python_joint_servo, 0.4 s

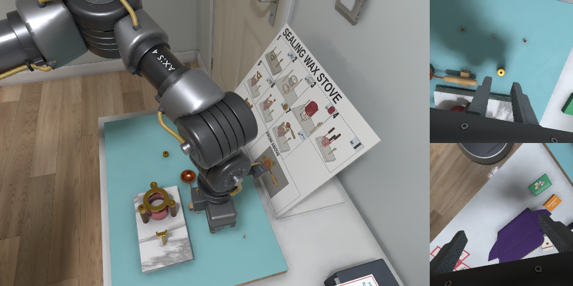R joints 148 12 -128 111 -48 45 -152, 450 -125 362, 0 0 -100, 36 93 0, 110. L joints 100 31 -114 92 -71 8 -23, 557 268 94, 0 0 -100, 12 -99 0, 30. Torso joints 720. Base. Camera 512 15 663, 9 62 -78, 100 -9 4
right.servo_j([2.583, 0.214, -2.235, 1.943, -0.845, 0.779, -2.659])
right.gripper.move(0.110)
left.servo_j([1.739, 0.549, -1.985, 1.609, -1.243, 0.135, -0.398])
left.gripper.move(0.030)
torso.move(0.720)
base.move(0.000, 0.000, 0.000)

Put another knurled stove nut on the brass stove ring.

right.servo_j([2.583, 0.214, -2.236, 1.941, -0.846, 0.779, -2.660])
left.servo_j([1.694, 0.545, -1.995, 1.588, -1.211, 0.103, -0.413])
